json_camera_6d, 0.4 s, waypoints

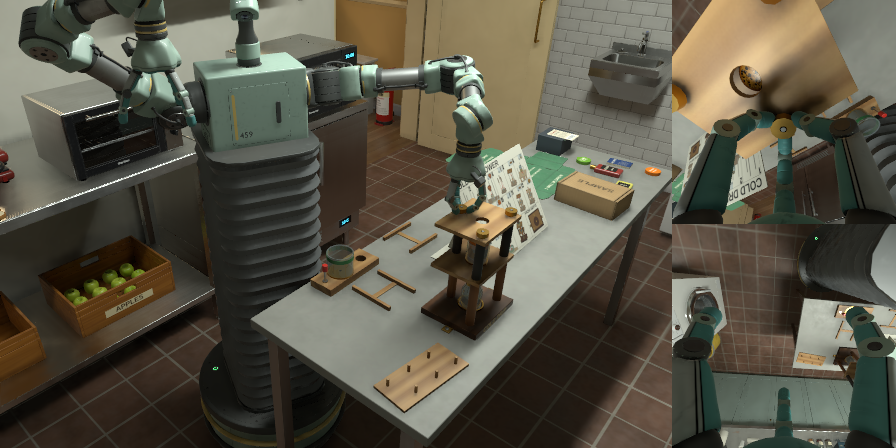R -353 -231 1174, 1 86 51, 92 -20 33, 142, tips 0 -82 147, 71 41 147, -71 41 147. L 319 -42 1450, 0 86 51, -78 32 -54, 22, tips 0 18 146, 16 -11 146, -17 -8 145. Base. Camera 1001, -1 -86 -51
{"right": {"position": [-0.353, -0.231, 1.174], "rotation": [-0.383, -0.467, 0.797, 0.924, -0.201, 0.326], "gripper": 0.142, "thumb": [0.000, -0.082, 0.147], "index": [0.071, 0.041, 0.147], "middle": [-0.071, 0.041, 0.147]}, "left": {"position": [0.319, -0.042, 1.450], "rotation": [0.627, 0.394, -0.672, -0.779, 0.320, -0.539], "gripper": 0.022, "thumb": [0.000, 0.018, 0.146], "index": [0.016, -0.011, 0.146], "middle": [-0.017, -0.008, 0.145]}, "base": [0.000, 0.000, 0.000]}

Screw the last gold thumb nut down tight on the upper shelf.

{"right": {"position": [-0.353, -0.232, 1.175], "rotation": [-0.383, -0.468, 0.796, 0.924, -0.201, 0.326], "gripper": 0.142, "thumb": [0.000, -0.082, 0.147], "index": [0.071, 0.041, 0.147], "middle": [-0.071, 0.041, 0.147]}, "left": {"position": [0.320, -0.044, 1.450], "rotation": [0.138, 0.502, -0.854, -0.990, 0.072, -0.118], "gripper": 0.037, "thumb": [0.000, -0.019, 0.118], "index": [-0.025, 0.018, 0.103], "middle": [0.026, 0.014, 0.103]}, "base": [0.000, 0.000, 0.000]}
